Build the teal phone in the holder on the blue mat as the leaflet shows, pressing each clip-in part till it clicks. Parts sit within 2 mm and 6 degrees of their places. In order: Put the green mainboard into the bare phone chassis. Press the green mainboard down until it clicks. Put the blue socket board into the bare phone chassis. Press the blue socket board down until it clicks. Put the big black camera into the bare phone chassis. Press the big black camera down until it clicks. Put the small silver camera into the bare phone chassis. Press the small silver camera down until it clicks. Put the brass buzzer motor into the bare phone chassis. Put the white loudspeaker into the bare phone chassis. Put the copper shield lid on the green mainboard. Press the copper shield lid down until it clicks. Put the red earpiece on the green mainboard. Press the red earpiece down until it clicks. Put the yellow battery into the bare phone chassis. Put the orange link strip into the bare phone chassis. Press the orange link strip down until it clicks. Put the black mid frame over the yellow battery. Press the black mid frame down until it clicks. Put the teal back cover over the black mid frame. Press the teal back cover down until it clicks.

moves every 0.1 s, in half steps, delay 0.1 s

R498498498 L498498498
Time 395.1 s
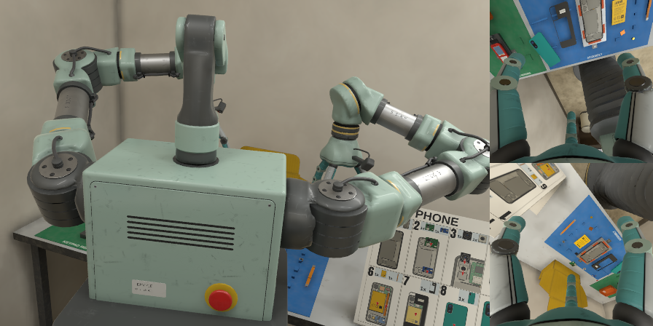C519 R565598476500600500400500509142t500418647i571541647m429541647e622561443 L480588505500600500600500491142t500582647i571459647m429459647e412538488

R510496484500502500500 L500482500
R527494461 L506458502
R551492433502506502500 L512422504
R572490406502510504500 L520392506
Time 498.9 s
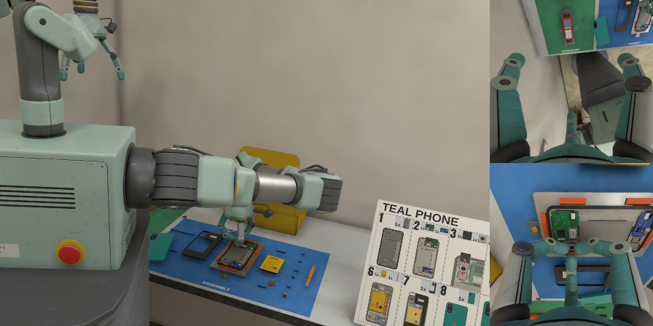C519 R510661525500600500424500436008t500488633i511506632m490506632e554593471 L404543527500600500600500507142t500582647i571459647m429459647e355510483

R497500497t500505500i496498500m504498500
R497500497t500505500i496498500m504498500
R497504497t500504500i496497500m504497500
R497506497t500501499i499499499m501499499
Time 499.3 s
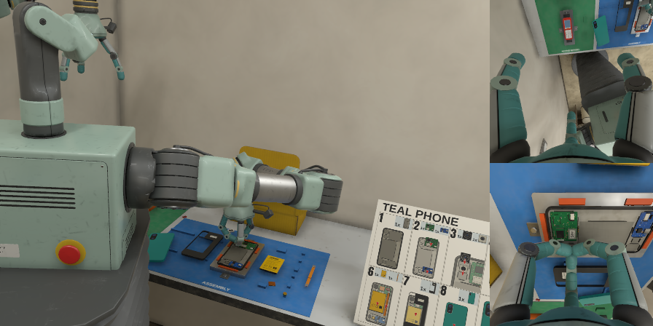C519 R510661525500600500424500436000t500493633i507505633m493505633e554593471 L404543527500600500600500507142t500582647i571459647m429459647e355510483

R499510499t500503498i496497498m504497497
R499514499t500504497i496497497
R499520499t500513490i484490486m517490485
R499526499t500522481i474485470m527484470
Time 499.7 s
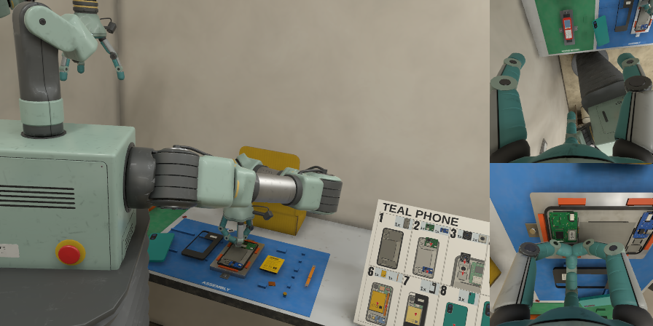C519 R510662525500600501423500436000t500493633i507504633m493505633e554594471 L404543527500600500600500507142t500582647i571459647m429459647e355510483

R497528497t500526474i470482459m530482459
R497532500t500525476i470482461m529482461
R496534499t500524477i470482462m529482462
R496538499497498500500
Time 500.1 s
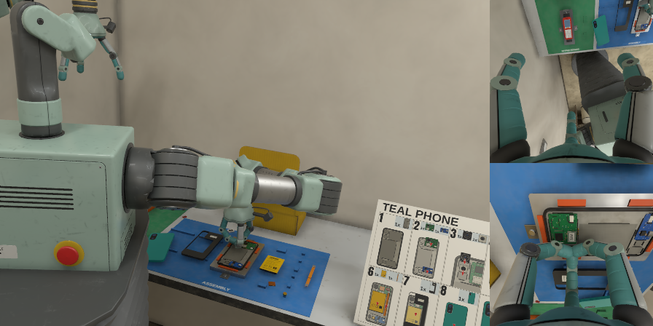C519 R510663525500600501423501436000t500496631i507504631m495504631e554594471 L404543526500600500600500507142t500582647i571459647m429459647e356510483

hold
R497536497m529482463
R497526497
R497514497
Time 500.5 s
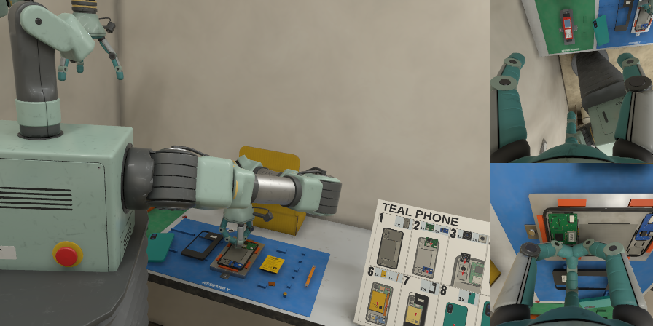C519 R510663525500600502423501436000t500495630i507504631m495504631e554594471 L404543527500600500600500507142t500582647i571459647m429459647e356510483

R497498497
R496482499
R496464499
R496450499t500524476m529482461
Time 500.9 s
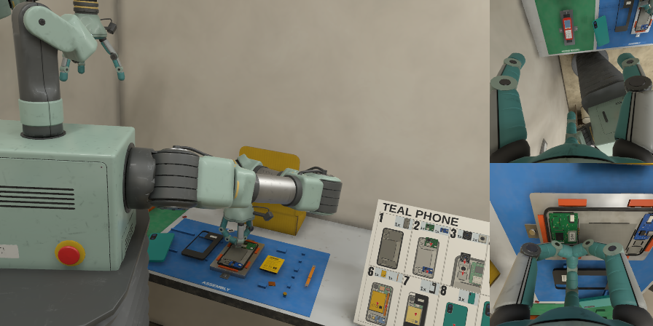C519 R510662525500600500424500435000t500496632i506504632m495504632e554593471 L405544528500600499600500507142t500582647i571459647m429459647e356510483

R497450494i471482461
R497464494
R499480496
hold
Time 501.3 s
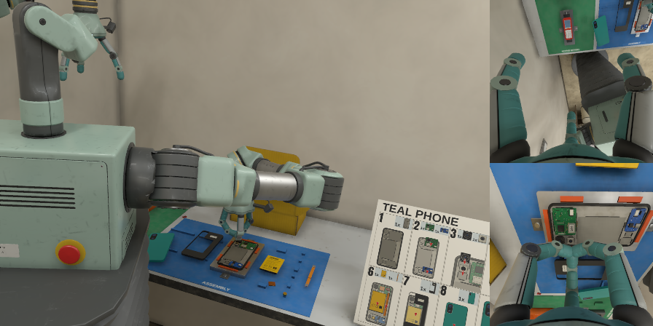C519 R509655525500600500424500435000t500496632i506504632m495504632e555591471 L404543527500600500600500507142t500582647i571459647m429459647e355509483

R500494500
Rt500522477i472483463m528483463
Rt500519481i475485470m525485470
Rt500516485i478488476m521487476
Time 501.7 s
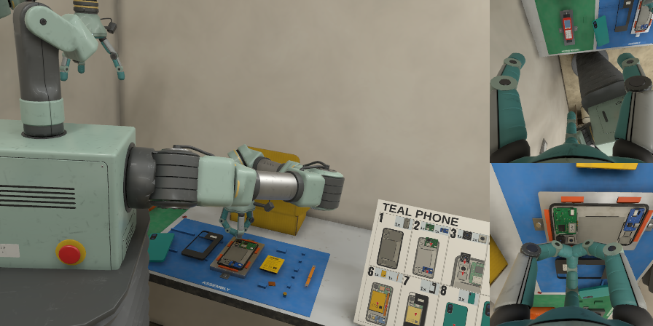C519 R510655525500600500424500435000t500496632i506504632m495504632e555591471 L404543527500600500600500507142t500582647i571459647m429459647e355510483

Rt500512489i482490482m517490482
Rt500508492i487493487m513493487
R500498494t500506494i489495490m510495490
R507498484t500501496i494498493m505498493
R517498466t500493500i502502499m497503499
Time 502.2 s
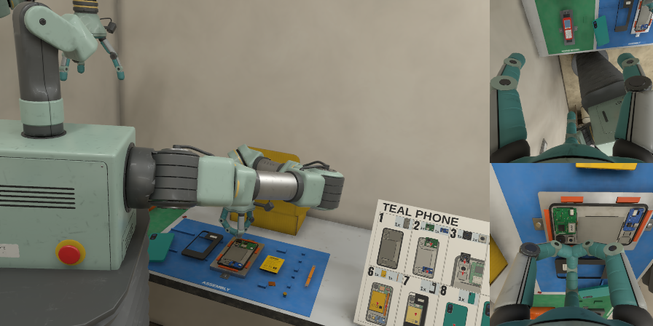C519 R510655525500600500424500435000t500495631i506504631m495505631e555590471 L404543527500600500600500507142t500582647i571459647m429459647e355510483

R529498446t500488502i508506502m491506502
R540498427t500489503i508506502m491506503
R552498410i506504502m494504502
R560500393t500499501i502501501m498501501
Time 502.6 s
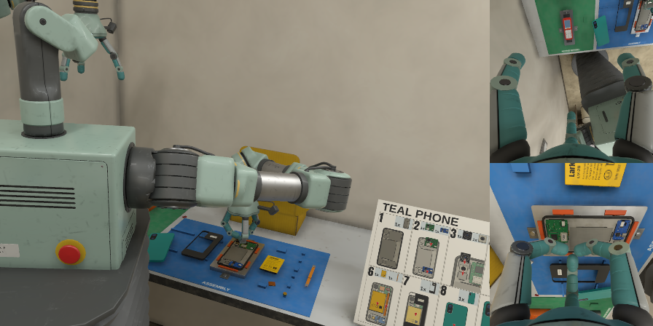C519 R514655517500600500424500435016t500483632i513509632m487510632e560588461 L404543527500600500600500507142t500582647i571459647m429459647e355510483

R569500382t500501500i500499500m500499500
R573500372
R574498368t500501500m501498500
R574498368t500501500i499499500
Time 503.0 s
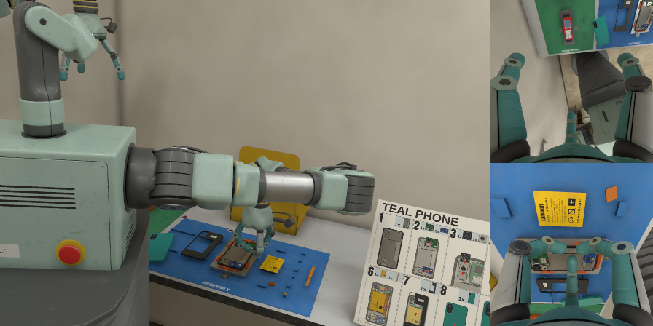C519 R525656499500600500424500435017t500484632i514509633m486509633e567578442 L405543527500600500600500507142t500582647i571459647m429459647e355510483

R570498377500502500500t500501500i499499500
R563500390t500501500i499499500e504422395
R553502406t500501500e496438417
R543506421t500501500i499499500m501499500e495456432
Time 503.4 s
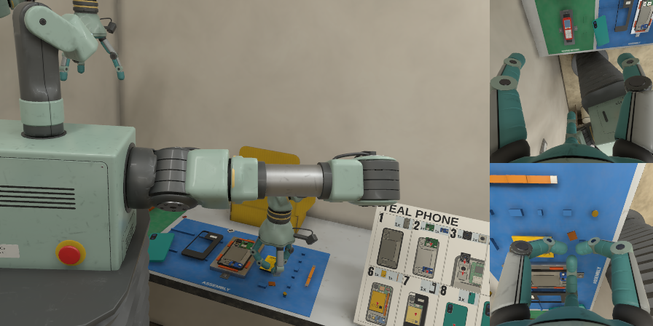C519 R536656480500600500423500436015t500485632i513508633m487508633e568564424 L404543527500600500600500507142t500582647i571459647m429459647e355510483

R530514442t500501500
R517520463
R509520480
R503514492
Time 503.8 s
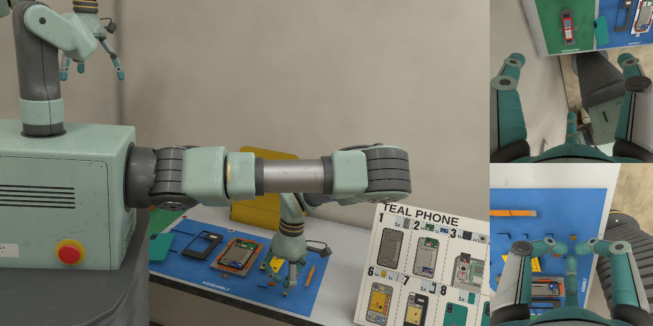C519 R541659471500600500423500436012t500486632i512507633m488507633e568561419 L404543527500600500600500507142t500582647i571459647m429459647e355510483

hold
hold
R499498499
hold
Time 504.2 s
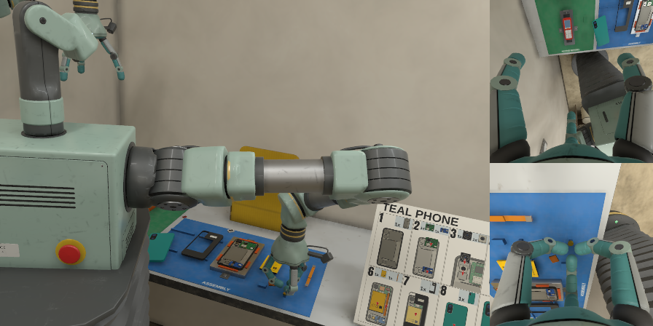C519 R542660471500600500423500436012t500486632i512507633m488507633e568561419 L404543527500600500600500507142t500582647i571459647m429459647e355510483

hold
R499502499
R499508499
R500514500
R499518499
R499518499
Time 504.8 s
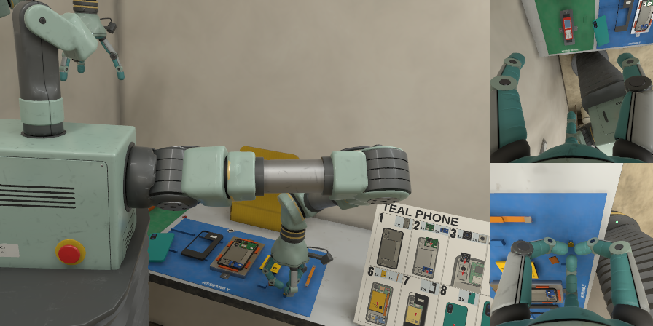C519 R542662471500600500423500436012t500486632i512507633m488507633e568562420 L404543527500600500600500507142t500582647i571459647m429459647e355510483

R499516499
R499512499
R499508499
hold
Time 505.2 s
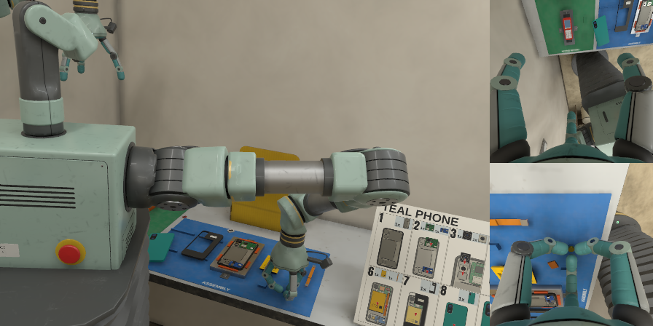C519 R542665471500600500423500436012t500486632i512507633m488507633e568564422 L404543527500600500600500507142t500582647i571459647m429459647e355510483

hold
hold
hold
Rt500505500i496497500m504497500
hold
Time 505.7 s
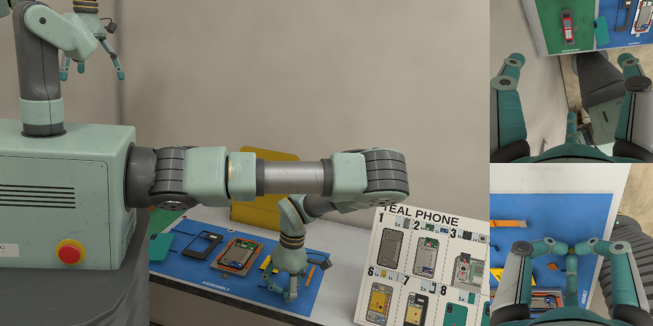C519 R542665471500600500423500436008t500488633i510506633m490506633e568564422 L404543527500600500600500507142t500582647i571459647m429459647e355510483

Rt500505500i496497500m504497500
Rt500500499i499499500m501500500
Rt500502498i497498497m503498497
Ri496498496m504497496
Rt500503499i495498497m504497497
